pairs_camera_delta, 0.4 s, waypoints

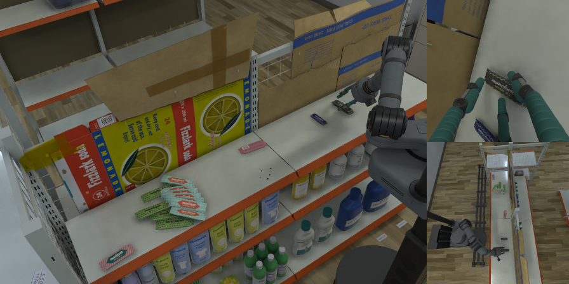R 624 -188 1864, -25 24 94, 97 8 24, 55. Base. Camera 1227, -7 -72 -69

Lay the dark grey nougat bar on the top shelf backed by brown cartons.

position x=+14 y=-28 z=-67 rotation rx=+0.1 ry=+0.1 rz=+0.0 grip=+39 | base forward=+0 left=+0 turn_left=+0.0
